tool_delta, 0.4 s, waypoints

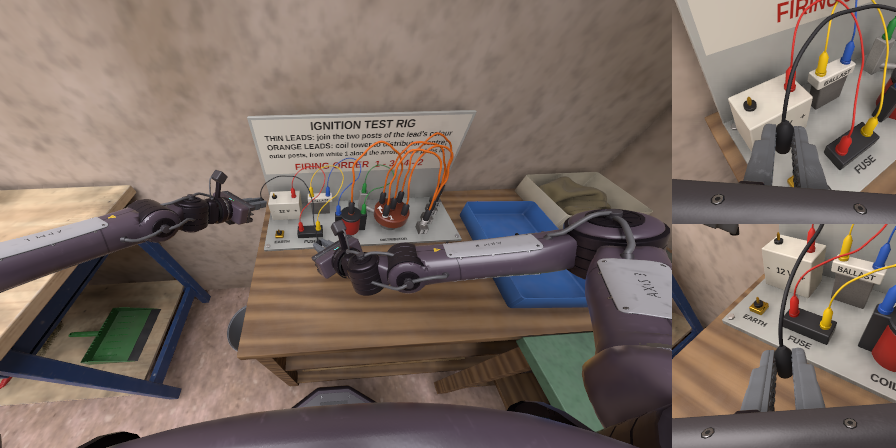R -42 499 367, -49 51 71, 80 -5 59, 13. L -235 473 509, 46 51 73, 83 4 -55, 13. Base. Head -3 48. Camera 644, 0 75 67, 100 0 0

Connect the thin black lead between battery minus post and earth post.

R536488565489510512487 L533448564511510489487 B500500500
